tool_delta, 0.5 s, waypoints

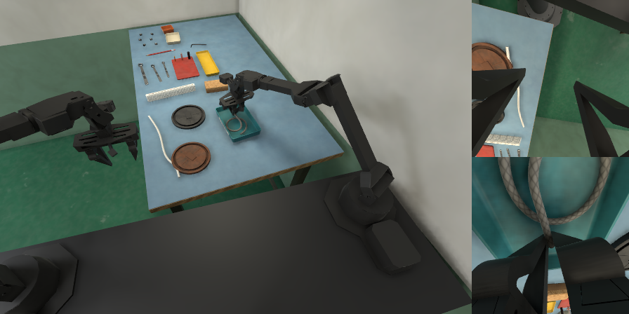R -11 673 742, -18 97 15, -81 -6 -59, 5. L -328 521 380, 2 100 -1, -96 1 -28, 66. Camera 698, 0 80 60, 100 0 0

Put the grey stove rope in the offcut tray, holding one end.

R497500497500500500523 L500500500
